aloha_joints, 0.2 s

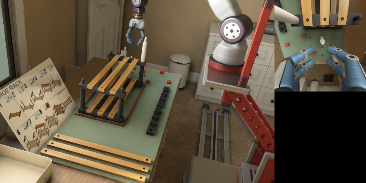R joints 22 44 99 -1 38 -22, 709 -224 260, -1 -1 -100, 100 0 -1, 33, tips 18 -25 147, 18 24 146, -18 24 147, -18 -24 146. Torso joints 573. Base. Camera 327 1425 855, 17 -86 -49, -96 -25 11
[0.390, 0.761, 1.721, -0.015, 0.664, -0.379, 0.26, 0.018, -0.025, 0.147, 0.018, 0.024, 0.146, -0.018, 0.024, 0.147, -0.018, -0.024, 0.146, 0.573, 0.000, 0.000, 0.000]

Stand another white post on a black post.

[0.393, 0.850, 1.682, -0.017, 0.605, -0.380, 0.27, 0.018, -0.025, 0.147, 0.018, 0.025, 0.147, -0.018, 0.024, 0.147, -0.018, -0.024, 0.147, 0.573, 0.000, 0.000, 0.000]
